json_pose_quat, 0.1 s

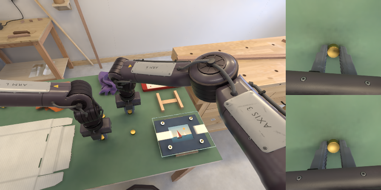R 510 86 16, 0 0 -100, 22 -98 0, 22. L 369 197 16, 0 0 -100, 22 -98 0, 22. Base. Head 2 50. Camera 133 5 603, 64 2 -77, 4 -100 0
{"right": {"position": [0.510, 0.086, 0.016], "rotation": [0.002, 0.994, 0.111, 0.002], "gripper": 0.022}, "left": {"position": [0.369, 0.197, 0.016], "rotation": [0.000, -0.994, -0.110, -0.002], "gripper": 0.022}, "base": [0.000, 0.000, 0.000], "head": [0.036, 0.872]}

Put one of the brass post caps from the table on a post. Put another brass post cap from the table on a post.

{"right": {"position": [0.510, 0.086, 0.022], "gripper": 0.000}, "left": {"position": [0.369, 0.197, 0.023], "gripper": 0.000}}
